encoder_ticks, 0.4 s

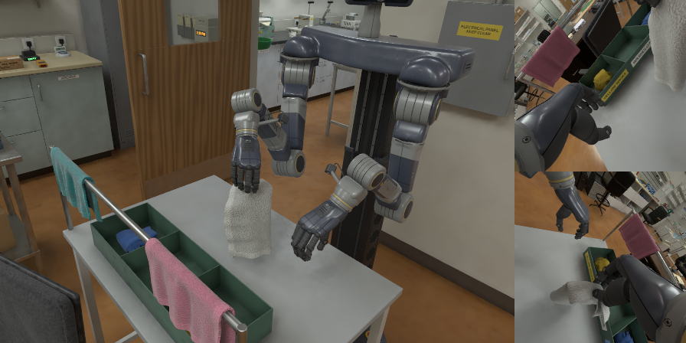R joints -34 33 25 111 11 -112 -34, 441 -38 268, 0 0 -100, 65 76 0, 3, tips 14 36 125, 23 54 126, 3 54 126, -13 48 122, -27 49 109. L joints 13 7 -9 119 16 -90 -20, 436 177 185, 3 -1 -100, -94 35 -3, 43, tips 15 -18 124, 21 -76 125, 4 -76 125, -13 -76 122, -27 -78 109. Torso joints 678. Base. Camera 1069 623 794, -62 -63 -46, -73 68 4
1658,2421,2331,3311,2169,778,1666,3,14,36,125,23,54,126,3,54,126,-13,48,122,-27,49,109,2199,2129,1947,3400,2231,1027,1826,43,15,-18,124,21,-76,125,4,-76,125,-13,-76,122,-27,-78,109,678,0,0,2048

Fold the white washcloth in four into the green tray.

1660,2471,2309,3305,2089,771,1737,0,17,60,116,20,41,120,4,47,122,-13,48,121,-28,49,109,2189,2163,1942,3392,2235,1015,1848,43,15,-18,124,21,-76,125,4,-76,125,-13,-76,121,-28,-78,109,678,0,0,2048
